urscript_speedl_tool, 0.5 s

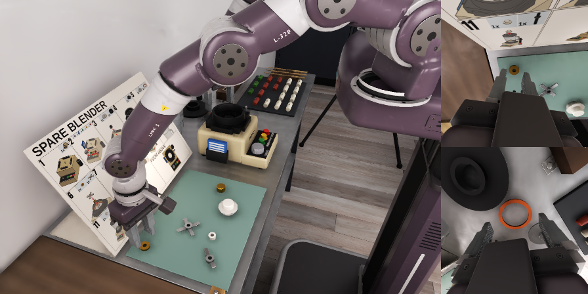R -8 577 1087, -1 100 0, 77 0 64, 94. L -182 586 474, 1 100 0, 59 -1 81, 33. Base. Camera 632, 0 58 81, 100 1 0

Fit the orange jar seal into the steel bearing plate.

speedl(in_tool([-0.007, 0.002, 0.053, -0.01, 0.01, 0.00]), a=5) # right
rq_move(0) # right
speedl(in_tool([0.000, 0.000, 0.000, 0.00, 0.00, 0.00]), a=5) # left
rq_move(166) # left
set_base([0.000, 0.000, 0.000])
